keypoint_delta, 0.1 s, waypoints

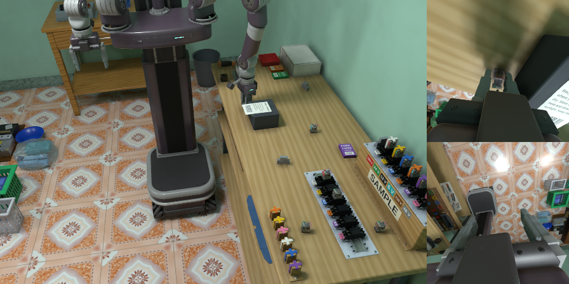R -487 661 1247, 0 100 0, -99 0 -16, 94. L 119 958 1384, 0 100 0, 36 0 -93, 30. Base. Camera 985, -2 65 76, 100 3 0

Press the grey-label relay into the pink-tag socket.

R500500501500500499500500499 L500499499499500501500499501 B499500500
